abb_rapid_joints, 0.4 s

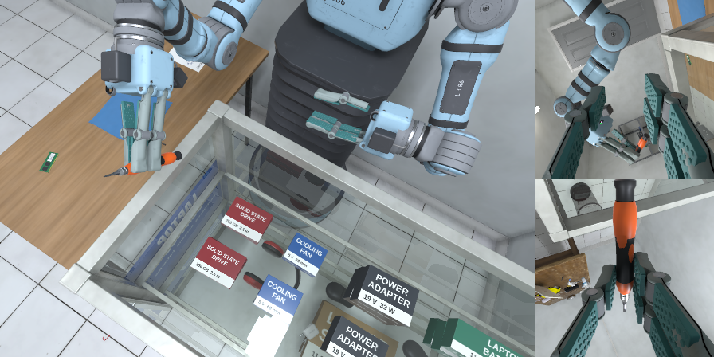R joints 60 2 92 26 -97 17, 615 -126 1202, 73 41 -54, -19 89 43, 17. L joints 23 21 123 100 -84 36, 347 51 1157, 7 -99 -15, 34 16 -93, 40. Torso joints 387. Camera 714 111 1600, -39 -15 -91, -51 86 8
T_ROB_R: MoveAbsJ [59.6,1.7,91.9,26.3,-97.0,16.7], vmax, fine, tool0;
T_ROB_R: g_MoveTo 16.9;
T_ROB_L: MoveAbsJ [23.3,20.9,123.2,99.5,-83.6,35.9], vmax, fine, tool0;
T_ROB_L: g_MoveTo 39.7;
Set_torso [386.9];

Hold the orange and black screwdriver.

T_ROB_R: MoveAbsJ [59.7,0.9,92.2,25.8,-97.5,16.9], vmax, fine, tool0;
T_ROB_R: g_MoveTo 9.3;
T_ROB_L: MoveAbsJ [46.2,3.8,95.8,80.8,-96.2,18.0], vmax, fine, tool0;
